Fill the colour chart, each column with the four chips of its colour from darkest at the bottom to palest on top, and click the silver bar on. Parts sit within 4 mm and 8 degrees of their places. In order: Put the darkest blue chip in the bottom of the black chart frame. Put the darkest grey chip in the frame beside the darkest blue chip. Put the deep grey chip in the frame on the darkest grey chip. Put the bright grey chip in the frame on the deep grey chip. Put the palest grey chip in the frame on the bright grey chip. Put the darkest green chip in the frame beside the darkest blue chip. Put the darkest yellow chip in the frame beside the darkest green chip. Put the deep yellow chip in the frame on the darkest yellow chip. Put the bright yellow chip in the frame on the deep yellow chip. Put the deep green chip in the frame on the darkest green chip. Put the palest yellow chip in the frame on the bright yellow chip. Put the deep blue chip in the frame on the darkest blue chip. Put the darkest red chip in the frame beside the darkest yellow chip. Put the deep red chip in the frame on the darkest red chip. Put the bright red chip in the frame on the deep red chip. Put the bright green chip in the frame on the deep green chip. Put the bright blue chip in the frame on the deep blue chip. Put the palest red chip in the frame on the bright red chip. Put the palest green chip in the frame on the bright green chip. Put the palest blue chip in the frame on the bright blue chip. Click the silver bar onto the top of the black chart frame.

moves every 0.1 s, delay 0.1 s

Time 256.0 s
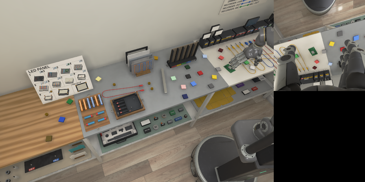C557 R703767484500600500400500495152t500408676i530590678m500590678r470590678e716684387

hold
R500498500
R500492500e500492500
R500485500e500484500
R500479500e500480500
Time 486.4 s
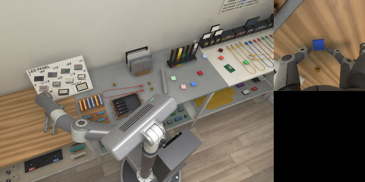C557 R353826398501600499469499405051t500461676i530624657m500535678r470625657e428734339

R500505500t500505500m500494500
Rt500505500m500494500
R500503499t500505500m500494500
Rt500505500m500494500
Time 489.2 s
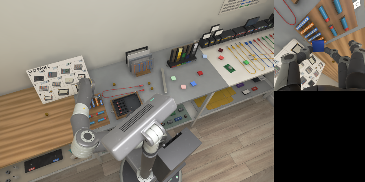C557 R412792419475595519469510406035t500467676i530601674m500526678r470601674e445700312

R548488523505501506500
R547489523505501506500
R547490524505501506500e504486523
R548489524505501506500e504486528
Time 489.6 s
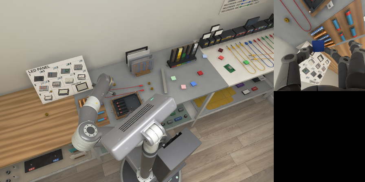C557 R433787429465590526466514407035t500467676i530601674m500526678r470601674e447693318

R547490523504501506500e506485533
R547490524504502507500e508484537
R548490524504502507500e511484541
R548491524504502506500e514483544
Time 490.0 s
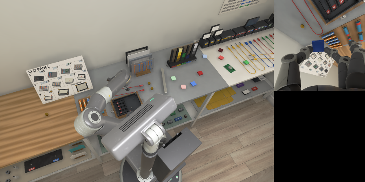C557 R454782440457584532463516408035t500467676i530601674m500526678r470601674e450686333

R548491524505503506500e518484546
R548491523505503507500e523485547
R547492523504503507500e527486549
R547492524504503507500e530488549
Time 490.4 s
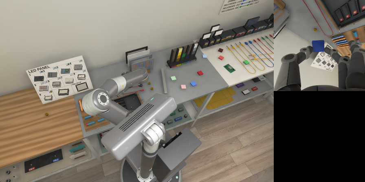C557 R475778451449577539459518411035t500467676i530601674m500526678r470601674e458679353

R546492524504503506500e528495548
R546492523504503506500e528499546
R544493522504503506500e533498542
R544494522504504507500e536498539
